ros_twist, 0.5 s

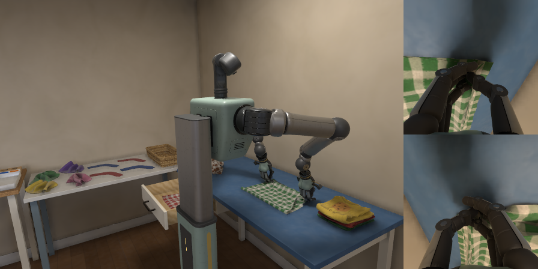R 557 -134 870, 34 3 -94, -94 -2 -34, 0, tips 0 4 139, 23 -6 142, 0 17 151, -23 -6 141. L 578 202 870, 34 -4 -94, 94 2 34, 0, tips 0 1 142, 23 3 142, 0 -15 149, -23 -1 144. Base. Camera -666 -1031 1559, 50 84 -21, 86 -52 -5

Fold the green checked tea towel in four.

right_twist: {linear: {x: 0.013, y: -0.003, z: 0.002}, angular: {x: 0.00, y: 0.00, z: 0.00}}
right_gripper: {position: 0.004}
right_thumb: {thumb_x: 0.000, thumb_y: -0.037, thumb_z: 0.015}
right_index: {index_x: 0.000, index_y: 0.022, index_z: 0.006}
right_middle: {middle_x: 0.000, middle_y: 0.023, middle_z: 0.006}
right_ring: {ring_x: 0.000, ring_y: 0.035, ring_z: 0.009}
left_twist: {linear: {x: 0.010, y: 0.000, z: 0.002}, angular: {x: 0.00, y: 0.00, z: 0.00}}
left_gripper: {position: 0.009}
left_thumb: {thumb_x: 0.000, thumb_y: 0.044, thumb_z: 0.015}
left_index: {index_x: 0.000, index_y: -0.021, index_z: 0.004}
left_middle: {middle_x: 0.000, middle_y: -0.022, middle_z: 0.005}
left_ring: {ring_x: 0.000, ring_y: -0.022, ring_z: 0.006}
cmd_vel: {linear: {x: 0.000, y: 0.000}, angular: {z: 0.000}}
